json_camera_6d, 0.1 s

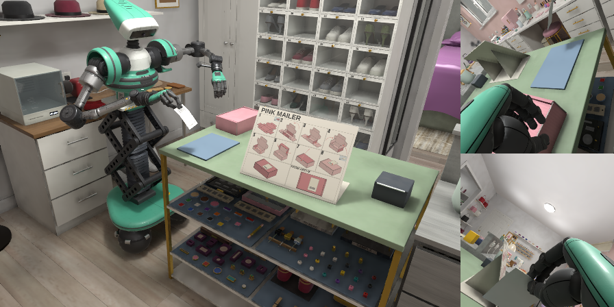R -238 -212 1615, 76 65 -7, 51 -65 -57, 0, tips 16 42 124, 24 53 125, 7 52 125, -10 43 56, -22 42 50. L -80 -330 2007, 2 96 28, -15 -27 95, 14, tips 15 -33 125, 21 -61 125, 4 -61 125, -12 -62 121, -28 -64 109. Base. Camera 1594, 3 -90 -44
{"right": {"position": [-0.238, -0.212, 1.615], "rotation": [0.413, -0.393, 0.822, 0.507, -0.651, -0.566], "gripper": 0.000, "thumb": [0.016, 0.042, 0.124], "index": [0.024, 0.053, 0.125], "middle": [0.007, 0.052, 0.125], "ring": [-0.010, 0.043, 0.056], "little": [-0.022, 0.042, 0.050]}, "left": {"position": [-0.080, -0.330, 2.007], "rotation": [-0.988, 0.057, -0.142, -0.152, -0.270, 0.951], "gripper": 0.014, "thumb": [0.015, -0.033, 0.125], "index": [0.021, -0.061, 0.125], "middle": [0.004, -0.061, 0.125], "ring": [-0.012, -0.062, 0.121], "little": [-0.028, -0.064, 0.109]}, "base": [0.000, 0.000, 0.000]}

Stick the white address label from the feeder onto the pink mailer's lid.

{"right": {"position": [-0.237, -0.212, 1.615], "rotation": [0.413, -0.393, 0.822, 0.506, -0.651, -0.566], "gripper": 0.000, "thumb": [0.018, 0.059, 0.117], "index": [0.021, 0.043, 0.121], "middle": [0.005, 0.042, 0.119], "ring": [-0.011, 0.042, 0.056], "little": [-0.022, 0.042, 0.051]}, "left": {"position": [-0.080, -0.330, 2.007], "rotation": [-0.988, 0.057, -0.142, -0.152, -0.269, 0.951], "gripper": 0.014, "thumb": [0.015, -0.032, 0.124], "index": [0.021, -0.061, 0.125], "middle": [0.004, -0.061, 0.126], "ring": [-0.012, -0.062, 0.121], "little": [-0.028, -0.064, 0.109]}, "base": [-0.003, 0.050, 0.003]}
